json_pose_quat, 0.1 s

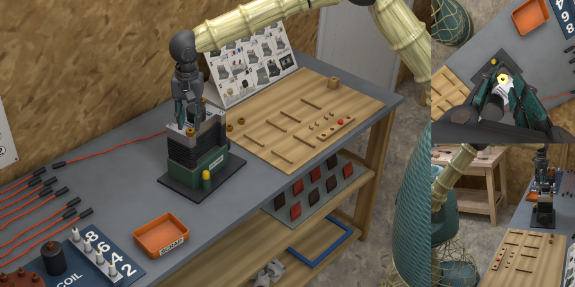R 783 117 266, 0 0 -100, 94 34 0, 34. Camera 92 1217 1197, 38 -69 -62, -88 -48 -1
{"arm": {"position": [0.783, 0.117, 0.266], "rotation": [0.001, 0.575, 0.818, -0.002], "gripper": 0.034}}

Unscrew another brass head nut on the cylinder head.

{"arm": {"position": [0.783, 0.118, 0.262], "rotation": [0.002, 0.574, 0.819, -0.001]}}
